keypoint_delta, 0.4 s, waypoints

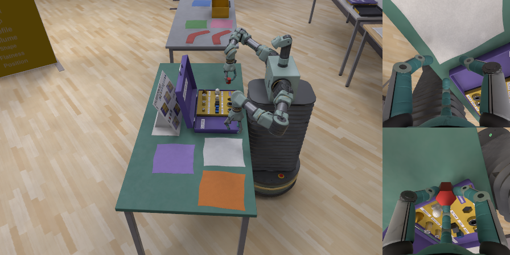R 251 1241 1991, -1 100 1, 44 1 -90, 31, tips 0 -24 146, 20 12 146, -19 12 146. L 232 1223 1382, 0 100 0, -100 0 8, 59, tips 0 37 147, 33 -19 146, -33 -19 146. Base. Camera 1354, -2 66 75, 100 4 0

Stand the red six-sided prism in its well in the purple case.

R501509356508501486495500513t500515494i481490490m519489490 L500500499495501501504501500t500500500i500500500m500500500 B500500500
